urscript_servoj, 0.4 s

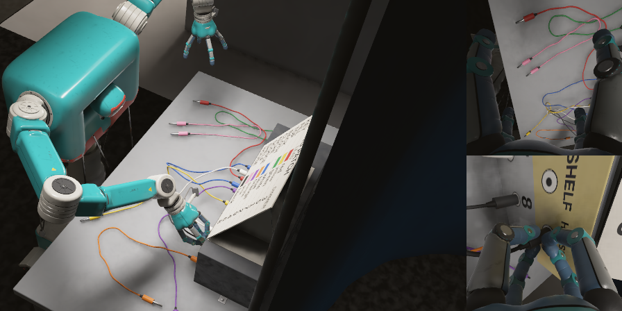R joints 85 59 -92 105 44 -55 130, 594 -229 126, 70 3 -72, 52 -71 48, 8, tips 0 -16 122, 5 0 116, 0 6 117, -16 0 122. L joints 157 107 -130 137 113 -88 -82, 285 353 298, 16 0 -99, 69 71 12, 126, tips 0 73 123, 73 0 123, 0 -73 123, -72 0 123. Torso joints 465. Base. Camera 897 -1080 1513, -20 64 -74, 90 42 13
servoj([1.4790, 1.0238, -1.6072, 1.8332, 0.7714, -0.9625, 2.2673]) # right
rq_move(239) # right
set_thumb([0.000, -0.016, 0.122]) # right
set_index([0.005, 0.000, 0.116]) # right
set_middle([0.000, 0.006, 0.117]) # right
set_ring([-0.016, 0.000, 0.122]) # right
servoj([2.7433, 1.8703, -2.2694, 2.3986, 1.9756, -1.5404, -1.4314]) # left
rq_move(0) # left
set_thumb([0.000, 0.073, 0.123]) # left
set_index([0.073, 0.000, 0.123]) # left
set_middle([0.000, -0.073, 0.123]) # left
set_ring([-0.072, 0.000, 0.123]) # left
set_torso([0.465])
set_base([0.000, 0.000, 0.0000])

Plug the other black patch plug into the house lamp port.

servoj([1.4709, 1.0330, -1.6006, 1.8500, 0.7444, -0.9713, 2.2812]) # right
rq_move(255) # right
set_thumb([0.000, -0.011, 0.119]) # right
set_index([0.001, 0.000, 0.113]) # right
set_middle([0.000, 0.001, 0.114]) # right
set_ring([-0.007, 0.000, 0.118]) # right
servoj([2.6694, 1.8010, -2.2906, 2.3888, 1.8726, -1.4241, -1.3866]) # left
rq_move(25) # left
set_thumb([0.000, 0.061, 0.123]) # left
set_index([0.061, 0.000, 0.123]) # left
set_middle([0.000, -0.061, 0.123]) # left
set_ring([-0.060, 0.000, 0.123]) # left
set_base([0.000, 0.000, -0.0002])
